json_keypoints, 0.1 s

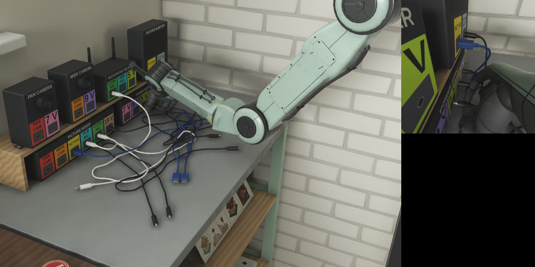R 752 -280 14, 51 -7 -86, -15 -99 -1, 0, tips 22 42 129, 29 66 132, 8 54 76, -13 51 68. Base. Camera -47 1004 707, 39 -80 -46, -90 -44 2
{"arm": {"points": [691.1, -271.4, 117.4, 753.5, -269.7, 14.4, 750.6, -289.5, 14.2], "thumb": [22.3, 42.1, 128.9], "index": [29.3, 66.2, 131.8], "middle": [8.3, 54.2, 75.7], "ring": [-13.4, 51.3, 67.8]}, "base": [0.0, 0.0, 0.000]}

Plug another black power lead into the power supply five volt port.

{"arm": {"points": [694.9, -272.1, 118.6, 757.5, -270.1, 15.7, 754.5, -290.2, 15.5], "thumb": [23.0, 48.7, 125.9], "index": [26.2, 58.7, 127.8], "middle": [8.3, 54.1, 76.5], "ring": [-13.4, 52.3, 66.8]}, "base": [0.1, 0.0, 0.000]}
